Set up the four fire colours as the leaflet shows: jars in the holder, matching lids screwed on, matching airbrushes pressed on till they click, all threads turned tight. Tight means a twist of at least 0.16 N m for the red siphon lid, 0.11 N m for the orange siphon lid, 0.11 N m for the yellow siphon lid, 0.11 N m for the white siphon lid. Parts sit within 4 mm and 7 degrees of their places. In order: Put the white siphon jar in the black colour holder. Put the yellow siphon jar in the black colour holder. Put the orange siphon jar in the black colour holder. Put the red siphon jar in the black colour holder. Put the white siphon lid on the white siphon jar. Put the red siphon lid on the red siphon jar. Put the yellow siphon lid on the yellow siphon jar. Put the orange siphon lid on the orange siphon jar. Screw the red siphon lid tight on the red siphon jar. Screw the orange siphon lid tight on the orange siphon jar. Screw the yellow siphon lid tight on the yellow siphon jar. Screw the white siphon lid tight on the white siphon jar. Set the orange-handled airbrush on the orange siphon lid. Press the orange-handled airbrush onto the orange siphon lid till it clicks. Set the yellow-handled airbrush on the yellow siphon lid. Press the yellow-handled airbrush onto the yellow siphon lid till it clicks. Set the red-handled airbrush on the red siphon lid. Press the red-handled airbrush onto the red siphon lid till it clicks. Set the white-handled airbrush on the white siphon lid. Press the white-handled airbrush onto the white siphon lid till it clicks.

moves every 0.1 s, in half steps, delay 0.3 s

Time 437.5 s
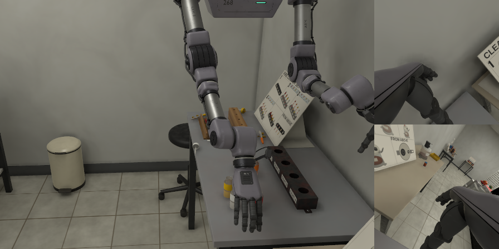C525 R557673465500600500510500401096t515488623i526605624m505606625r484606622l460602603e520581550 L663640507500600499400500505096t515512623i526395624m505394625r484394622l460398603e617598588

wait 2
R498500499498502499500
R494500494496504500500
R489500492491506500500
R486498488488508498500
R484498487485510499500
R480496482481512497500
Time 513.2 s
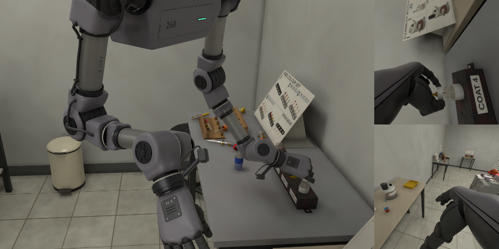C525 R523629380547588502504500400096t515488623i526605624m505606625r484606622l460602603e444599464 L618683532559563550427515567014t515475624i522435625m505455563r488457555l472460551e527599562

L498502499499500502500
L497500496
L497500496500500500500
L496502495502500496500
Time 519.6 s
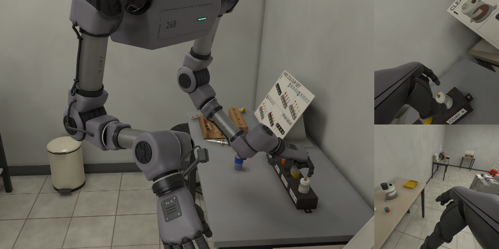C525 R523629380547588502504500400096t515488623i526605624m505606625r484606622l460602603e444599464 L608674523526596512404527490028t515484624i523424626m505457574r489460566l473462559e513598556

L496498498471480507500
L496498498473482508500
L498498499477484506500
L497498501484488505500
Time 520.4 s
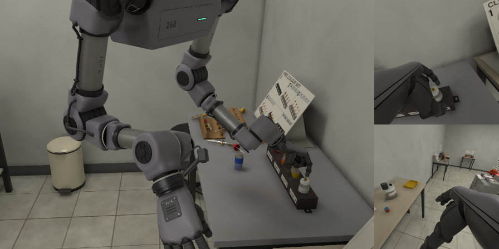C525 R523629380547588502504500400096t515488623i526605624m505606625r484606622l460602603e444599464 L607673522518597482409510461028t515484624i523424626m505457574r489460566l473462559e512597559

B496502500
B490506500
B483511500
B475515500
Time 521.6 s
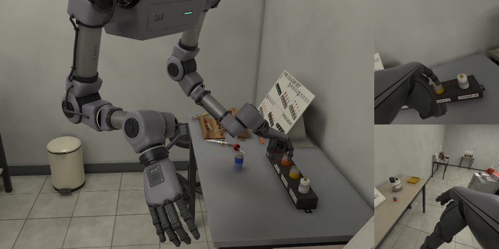C525 R511629413547588502504500400096t515488623i526605624m505606625r484606622l460602603e432599497 L595673555518597482409510461028t515484624i523424626m505457574r489460566l473462559e499597592

B439537500
B439537500
B439537500
B440537500
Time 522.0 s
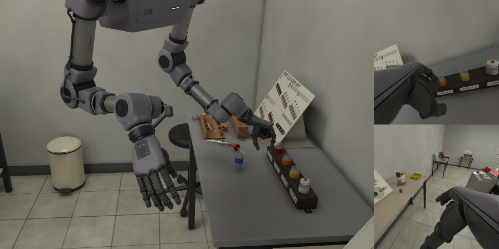C525 R500629441547588502504500400096t515488623i526605624m505606625r484606622l460602603e421599525 L584673583518597483409510461028t515484624i523424626m505457574r489460566l473462559e489597620

B444534500
L502500496 B447532500
B453529500
B458526500
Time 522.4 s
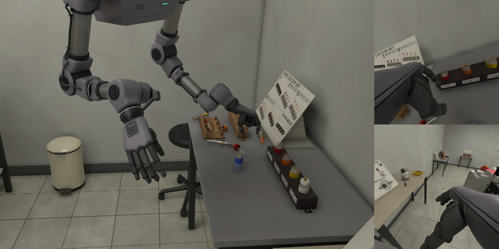C525 R490629469547588502504500400096t515488623i526605624m505606625r484606622l460602603e411599553 L574673611518597482409510461028t515484624i523424626m505457574r489460566l473462559e478597648

B465522500
B470518500
B477514500
B484509500
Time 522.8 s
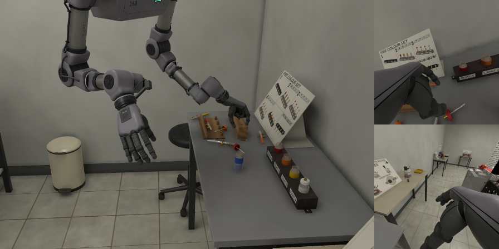C525 R482629489547588502504500400096t515488623i526605624m505606625r484606622l460602603e404599573 L566673631518597482409510461028t515484624i523424626m505457574r489460566l473462559e471597668

B492505500
hold
hold
hold
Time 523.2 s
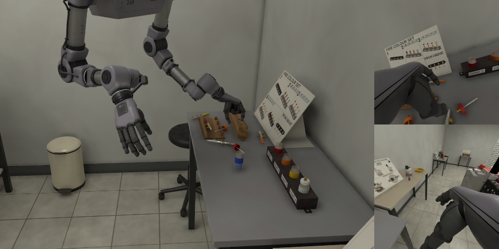C525 R479629497547588502504500400096t515488623i526605624m505606625r484606622l460602603e401599581 L563673639518597482409510461028t515484624i523424626m505457574r489460566l473462559e468597676

hold
L500502500
L500516500493496501500
L499532497486490504500
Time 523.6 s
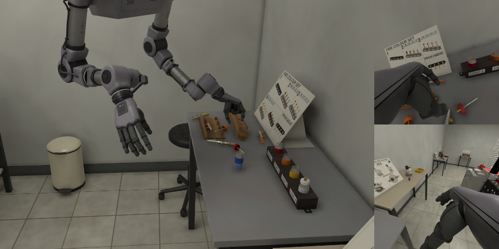C525 R479629497547588502504500400096t515488623i526605624m505606625r484606622l460602603e401599580 L563673639518597482409510461028t515484624i523424626m505457574r489460566l473462559e468597676

L499550497479484505500
L500562496474480506500
L499566497473480508500
L499560497474482506500
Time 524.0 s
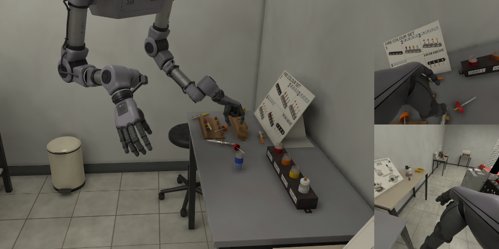C525 R479629497547588502504500400096t515488623i526605624m505606625r484606622l460602603e401599580 L563680638518595475411504454028t515484624i523424626m505457574r489460566l473462559e471598675

L498550499479484505500
L498538499485488503500
L499518497492494502500
L500506500
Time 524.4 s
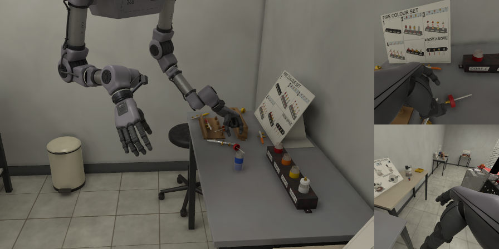C525 R479629497547588502504500400096t515488623i526605624m505606625r484606622l460602603e401599581 L563692637518590460419491443028t515484624i523424626m505457574r489460566l473462559e477600673

L500500500
hold
hold
hold
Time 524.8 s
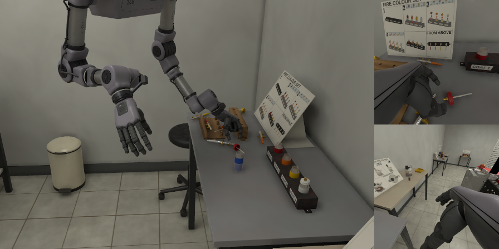C525 R479629497547588502504500400096t515488623i526605624m505606625r484606622l460602603e401599580 L563695637518589457420488441028t515484624i523424626m505457574r489460566l473462559e478600672

hold
L501500498
hold
L501500498
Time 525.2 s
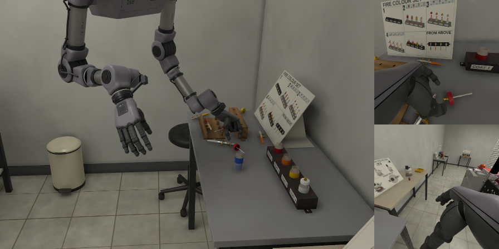C525 R479629497547588502504500400096t515488623i526605624m505606625r484606622l460602603e401599580 L563695637518589457420488441028t515484624i523424626m505457574r489460566l473462559e478600672

hold
hold
L505514491
L509526484
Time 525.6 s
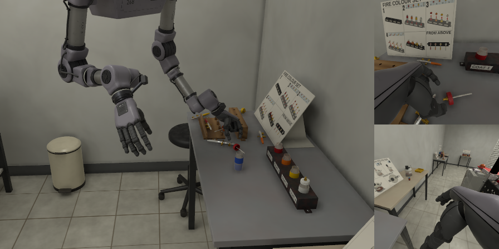C525 R479629497547588502504500400096t515488623i526605624m505606625r484606622l460602603e401599580 L563695636518589457420488441028t515484624i523424626m505457574r489460566l473462559e478600672

L510530481
L510528482
L509528484
L508524486
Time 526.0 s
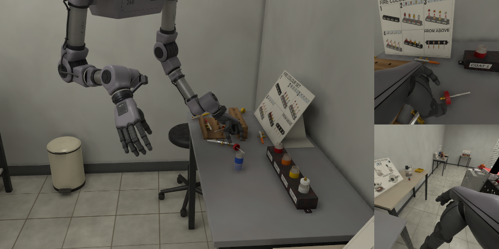C525 R480629497547588502504500400096t515488623i526605624m505606625r484606622l460602603e401599580 L565699634519589458420488441028t515484624i523424626m505457574r489460566l473462559e483601669

L505514491
hold
hold
Lt500498500i500502500
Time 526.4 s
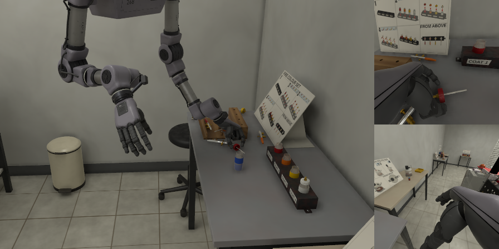C525 R480629497547588502504500400096t515488623i526605624m505606625r484606622l460602603e401599581 L566703631519589458420488441028t515484624i523424626m505457574r489460566l473462559e488602665

Lt500495500i500505500
hold
Lt500496500i500505500
Lt500496500i500505500
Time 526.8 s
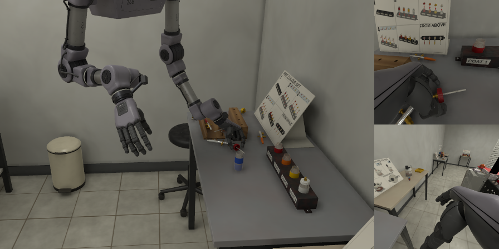C525 R479629497547588502504500400096t515488623i526605624m505606625r484606622l460602603e401599580 L566703631518589457420488441026t515482624i523426626m505457574r489460566l473462559e488602665

Li500505500
Lt500496500i500505500
Lt500496500i500506500
Lt500498500i500503499
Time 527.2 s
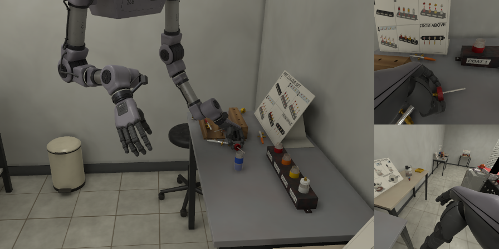C525 R479629497547588502504500400096t515488623i526605624m505606625r484606622l460602603e401599580 L566703631518589457420488441018t515477624i522432626m505457574r489460566l473462559e488602665

Lt501492498i499509497m500500498r500500499l500500499
Lt502485496i499514495m500500497r500500497l500500497
Lt502483495i499516494m500500497
Lt502482496i499516495m500500497r500500497
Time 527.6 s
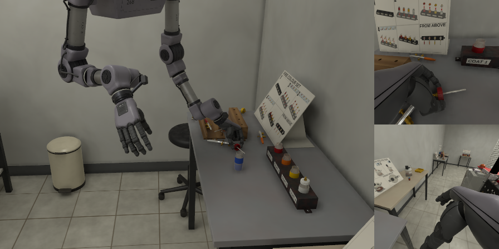C525 R479629497547588502504500400096t515488623i526605624m505606625r484606622l460602603e401599580 L566703631518589457420488441016t515476625i522434625m505457574r489460566l473462559e488602665

Lm500500497r500500497l500500498
Lm500500497l500500498
Lt504484496i499517495m500500497r500500497l500500498
Lm500500497r500499497l500499498
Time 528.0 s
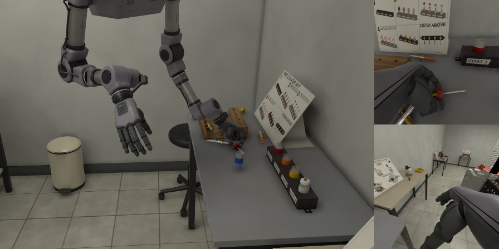C525 R479629497547588502504500400096t515488623i526605624m505606625r484606622l460602603e401599580 L566703631518589457420488441014t513475624i522435625m505457570r489460562l473462556e488602665

L500498500
L500478500m500500497r500499498l500499498
L502458501503502499500
L502452508511508497500
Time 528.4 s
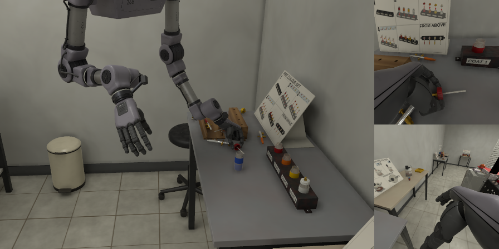C525 R479629497547588502504500400096t515488623i526605624m505606625r484606622l460602603e401599580 L566703631518589457420488441014t514475624i522435626m505457566r488459558l473461553e488602665

L506458515519514494500m500499498r500499499l500499499
L507466520524518493500
L509472521527520492500
L509476521527520492500
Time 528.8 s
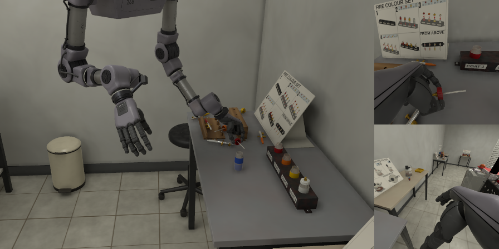C525 R479629497547588502504500400096t515488623i526605624m505606625r484606622l460602603e401599580 L567695632518591463417494445014t514475624i522435626m505456564r488458557l472461552e481601668

L508478523527520492500
L508478523528520490500
L511476522528522490500
L508478523527522492500t505483496m500499500r500499499
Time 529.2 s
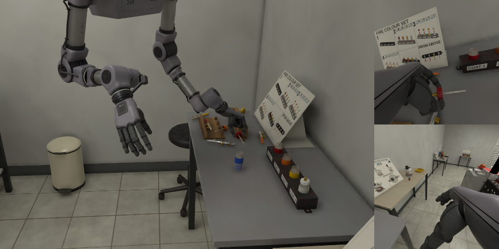C525 R479629497547588502504500400096t515488623i526605624m505606625r484606622l460602603e401599580 L568690638519596479410508458014t514475624i522435626m505456563r488458556l472460551e480600672

L508480523525520491500
L507480520525518491500
L508482518524518493500
L506484515519514494500
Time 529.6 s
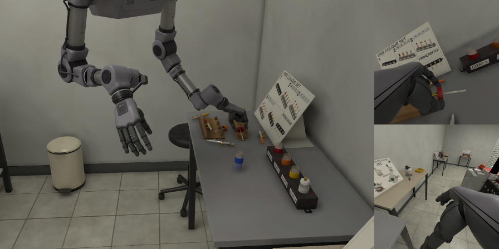C525 R479629497547588502504500400096t515488623i526605624m505606625r484606622l460602603e401599580 L571685643523597495405521475015t515475624i522435626m505455563r488457556l472460551e479599676

L503490511511510497500
L502496505505506498500
hold
L500500500
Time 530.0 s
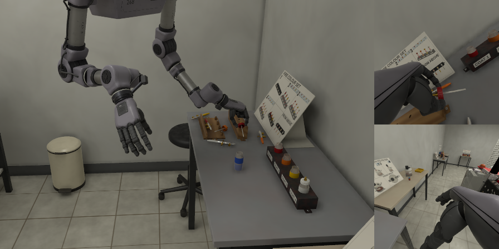C525 R479629497547588502504500400096t515488623i526605624m505606625r484606622l460602603e401599580 L572681647527596506405528489015t516475624i522435626m505455563r488457555l472460551e479598679

hold
B501500499
Lt502483495 B509498490
B523495473
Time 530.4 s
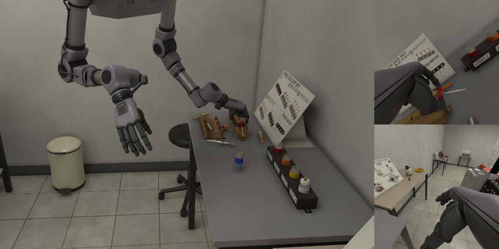C525 R479629497547588502504500400096t515488623i526605624m505606625r484606622l460602603e401599580 L572681647527596506405528490015t516475624i522435626m505455563r488457555l472460551e479598679

B539491455
B550489443
B555488437
B552488439
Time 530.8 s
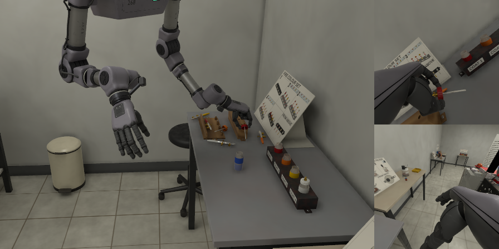C525 R477629489547588498497500400096t515488623i526605624m505606625r484606622l460602603e404599577 L579681632528596504404528496015t514475624i522435626m505455563r488457555l472460551e488598670

B542490451
B529494465
B512498485
hold
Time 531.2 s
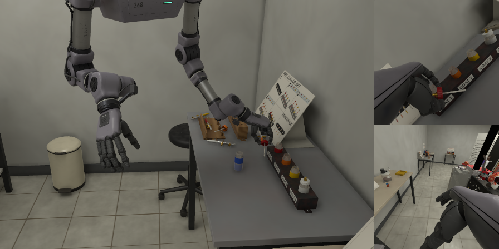C525 R468629468546588490480500402096t515488623i526605624m505606625r484606622l460602603e411599568 L593681592528596500405528513015t514475624i522435626m505455563r488457555l472460551e510598645

hold
hold
hold
hold
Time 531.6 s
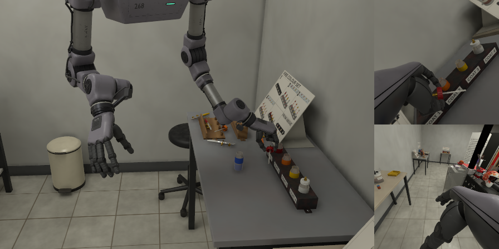C525 R466629466546588489477500403096t515488623i526605624m505606625r484606622l460602603e412599567 L594682586528596499405528515015t514475624i522435626m505455563r488457555l472460551e513598641

L503496504506504497500
L507490508513510493500
L509484514517514489500
L511480517522518485500
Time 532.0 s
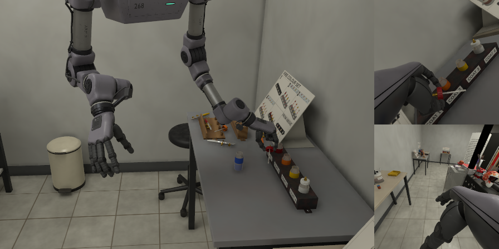C525 R466629466546588489477500403096t515488623i526605624m505606625r484606622l460602603e412599567 L595681586529596500406528517015t514475624i522435626m505455563r488457555l472460551e513598642

L513480518525520484500
L513480518526520485500
L515478519527520483500
L514478521526520482500
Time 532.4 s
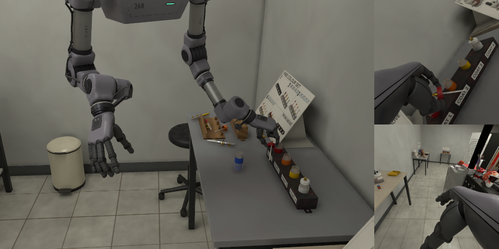C525 R466629466546588489477500403096t515488623i526605624m505606625r484606622l460602603e412599567 L598677590539592511412533533015t514475624i522435626m505455563r488457555l472460551e514597645

L513480518525518484500
L513480518526520485500
L514480521527520483500t505483496
L513480523526520482500
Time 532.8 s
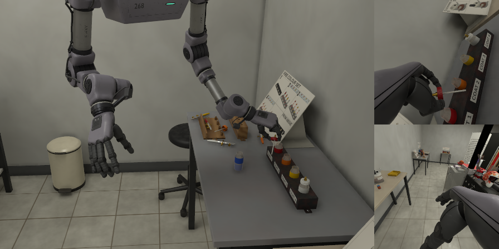C525 R466629466546588489477500403096t515488623i526605624m505606625r484606622l460602603e412599567 L601672594552583521422535551015t514475624i522435626m505455563r488457555l472460551e516595650

L512480520525520484500
L514480521526520485500
L515480522526520485500
L514482521526520482500
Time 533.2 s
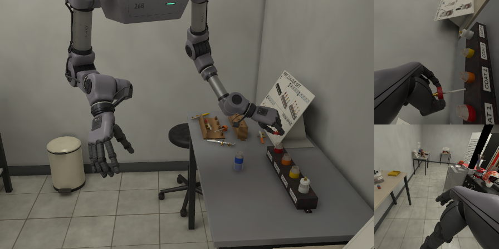C525 R466629465546588489477500403096t515488623i526605624m505606625r484606622l460602603e412599567 L604668599565571528435533569015t516475624i522435626m505455563r488457555l472460551e518593655

L512486520525520484500t502483496
L514492521525520484500
L512516516519514490500
L506542510512508495500
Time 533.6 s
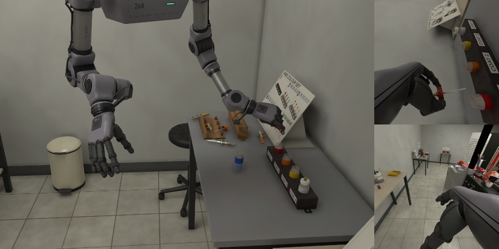C525 R466629465546588489477500403096t515488623i526605624m505606625r484606622l460602603e412599567 L607663604577557530450525583015t516475624i522435626m505455563r488457555l472460551e522589660

L503552504503504504500
L504552502497500510500
L506548501494500515500
L504548500493500517500
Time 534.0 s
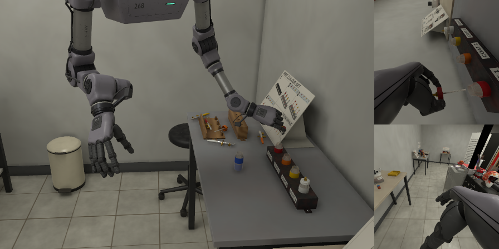C525 R466629465546588489477500403096t515488623i526605624m505606625r484606622l460602603e412599567 L609670606581551529457519588015t515475624i522435626m505455563r488457555l472460551e526590658

L505540503495500518500
L504534502496500516500
L502520501497500510500
hold
